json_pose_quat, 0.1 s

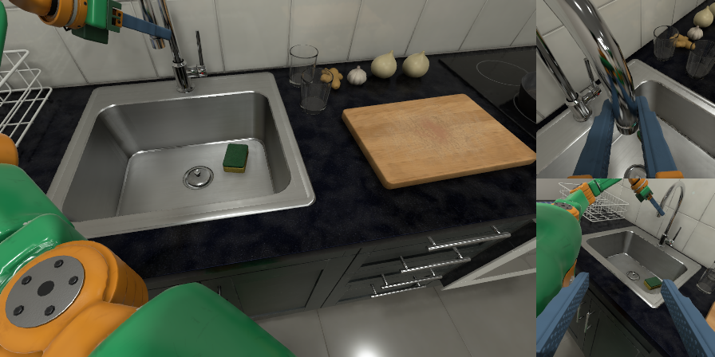R 215 -84 1199, 9 95 -30, 99 -5 16, 80. L 409 500 1140, 84 4 -54, 5 -100 0, 23. Camera 114 44 1339, 51 36 -78, 58 -82 0
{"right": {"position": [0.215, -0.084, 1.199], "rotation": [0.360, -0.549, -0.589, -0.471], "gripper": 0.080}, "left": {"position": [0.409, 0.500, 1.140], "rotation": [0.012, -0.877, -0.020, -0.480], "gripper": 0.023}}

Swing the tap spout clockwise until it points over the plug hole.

{"right": {"position": [0.215, -0.083, 1.199]}, "left": {"position": [0.407, 0.501, 1.136], "rotation": [0.013, -0.880, -0.020, -0.474], "gripper": 0.059}}
